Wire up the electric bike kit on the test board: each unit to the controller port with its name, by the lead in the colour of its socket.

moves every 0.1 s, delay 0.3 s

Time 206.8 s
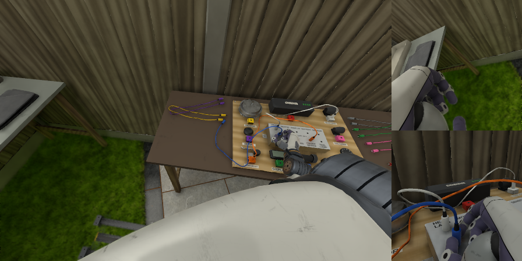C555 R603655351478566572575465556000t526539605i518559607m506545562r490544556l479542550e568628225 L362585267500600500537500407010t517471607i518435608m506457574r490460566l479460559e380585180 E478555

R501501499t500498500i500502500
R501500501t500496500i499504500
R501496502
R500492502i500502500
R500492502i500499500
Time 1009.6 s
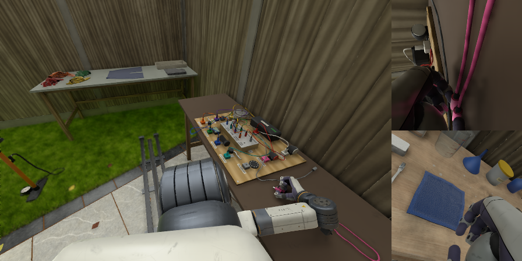C536 R597592118500600500600500509006t518532606i518562608m507544574r490540566l478539559e502576090 L596657351444565552433501426011t516471606i517434608m506457574r490460566l479461559e525637303 E585536

Lt502494498i501507498l501500497
Lm500500497r500500497
Lm500500497r500500497l501499498
Lt502491497i502509496m500500497l501499498
Lt503482492i504518491m500500497r500500497l500500498
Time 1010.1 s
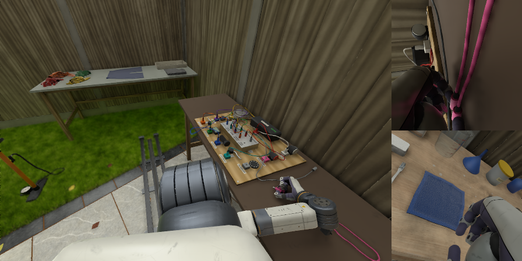C536 R597592118500600500600500509006t518532606i518562608m507544574r490540566l478539559e502576090 L596658351444565552433501426010t516471606i517434607m506457571r490460563l479461557e525637303 E585536

Lt505473485i506525484m500500497r500499497l500500498
Lt505471483i504526484m500500497
Lr500499498l500499498
Lt507471482i505525486m500499498r500499498
Lt507471481
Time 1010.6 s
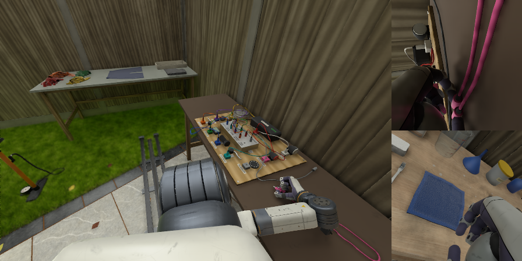C536 R597592118500600500600500509006t518532606i518562608m507544574r490540566l478539559e502576090 L596658351444565552433502426008t515470606i519436606m507457566r490459559l479460553e525637303 E585536

Lm500499498r500499499l500499499
L501501501500500500500t508471480m500499499r500499499
hold
hold
L500502500
hold
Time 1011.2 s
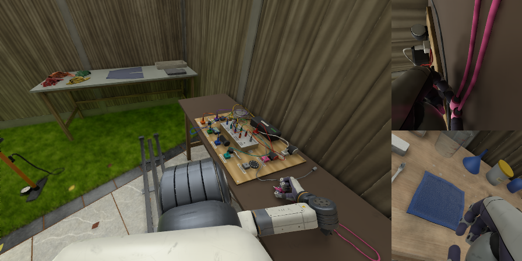C536 R597592118500600500600500509006t518532606i518562608m507544574r490540566l478539559e502576090 L596658350444565551433501426008t514469607i518436606m506455563r490458557l478459551e525637303 E585536

hold
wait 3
Lt507472479
hold
hold
Li505525486
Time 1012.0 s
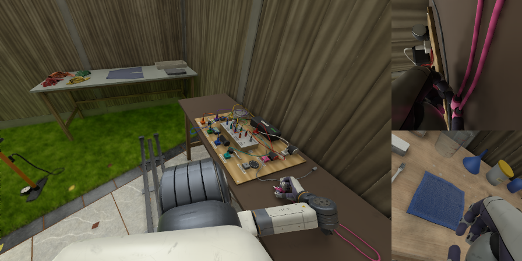C536 R597592118500600500600500509006t518532606i518562608m507544574r490540566l478539559e502576090 L596657350445565552433501426008t515469607i518436606m506455563r490457556l478459551e525637303 E585536

hold
hold
Li505525486
Lt506471479
Lt506471478
